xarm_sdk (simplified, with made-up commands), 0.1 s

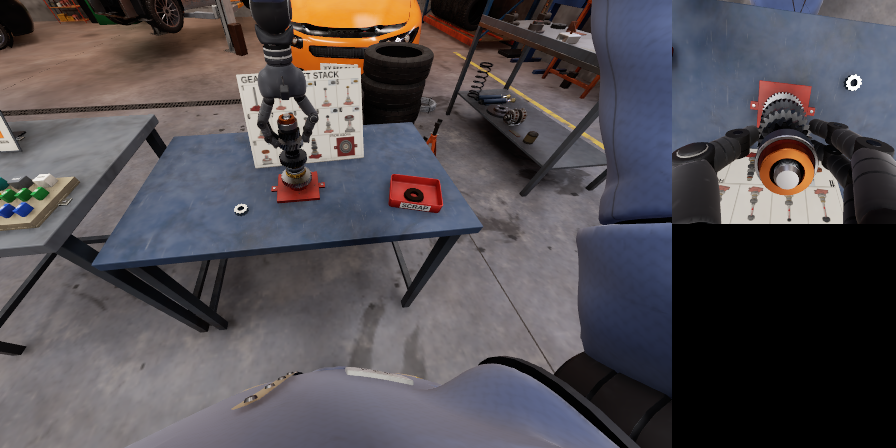R 733 84 190, -1 2 -100, -10 99 2, 62, tips 0 -43 176, 15 41 178, -15 41 178. Base. Camera 134 -7 525, 63 -4 -77, -6 -100 0
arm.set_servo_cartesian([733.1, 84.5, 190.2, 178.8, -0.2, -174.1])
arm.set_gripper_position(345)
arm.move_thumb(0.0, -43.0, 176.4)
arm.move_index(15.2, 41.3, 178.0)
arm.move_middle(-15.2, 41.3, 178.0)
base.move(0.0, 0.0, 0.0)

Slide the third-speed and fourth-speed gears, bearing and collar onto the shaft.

arm.set_servo_cartesian([732.2, 84.6, 181.5, 178.6, -0.1, -174.1])
arm.set_gripper_position(263)
arm.move_thumb(0.0, -18.7, 170.4)
arm.move_index(15.2, 22.9, 174.1)
arm.move_middle(-15.2, 23.9, 174.4)
base.move(-0.1, 0.0, 0.0)
